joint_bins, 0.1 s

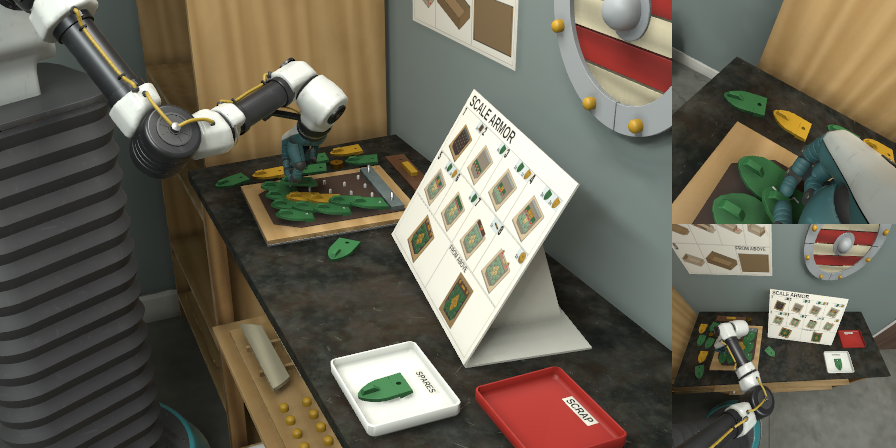R joints 3 42 98 78 -85 -51, 376 -334 45, -15 8 -99, 48 88 0, 0, tips 17 36 107, 19 54 108, 6 45 63, -10 42 56, -22 42 51. Torso joints 456. Base. Camera -688 -1567 748, 62 65 -44, 71 -71 -4

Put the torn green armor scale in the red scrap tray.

128 131 130 130 128 130 0 128 128 128 128 128 128 128 128 128 128 128 128 128 128 128 128 128 128 128
